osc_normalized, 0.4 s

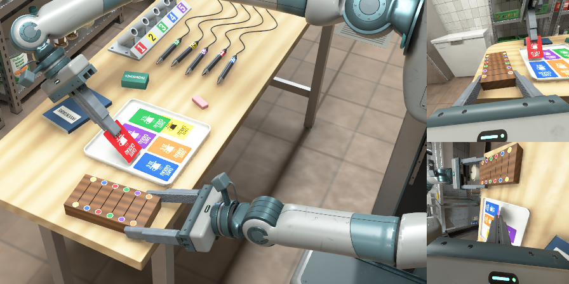R 387 -671 929, 0 71 -71, 0 -71 -71, 0. L 521 -517 881, 10 -93 -35, -99 -10 0, 88. Camera 1133 -100 1789, -66 -29 -69, -44 90 4

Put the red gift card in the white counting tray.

[-0.005, -0.001, -0.015, 0.004, -0.003, -0.003, 1.00, 0.000, 0.000, 0.000, 0.000, 0.000, 0.000, -0.21]
